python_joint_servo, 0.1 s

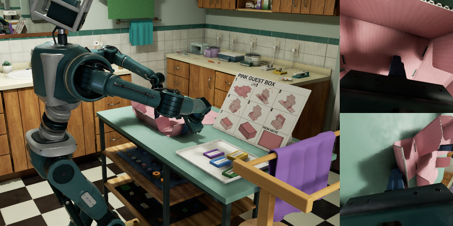R joints 70 55 -89 84 -61 56 -164, 494 -207 23, 3 63 -77, 2 77 63, 0. L joints 89 14 -110 77 -86 70 -119, 502 44 15, -1 0 -100, 2 100 0, 0. Torso joints 413. Base. Camera -438 -1459 641, 53 78 -32, 83 -56 0
right.servo_j([1.220, 0.952, -1.552, 1.473, -1.066, 0.986, -2.870])
right.gripper.move(0.000)
left.servo_j([1.550, 0.238, -1.925, 1.335, -1.499, 1.224, -2.071])
left.gripper.move(0.000)
torso.move(0.413)
base.move(0.000, 0.000, 0.000)

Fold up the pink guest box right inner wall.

right.servo_j([1.293, 0.936, -1.593, 1.526, -1.164, 1.002, -2.735])
left.servo_j([1.537, 0.234, -1.928, 1.325, -1.499, 1.215, -2.079])
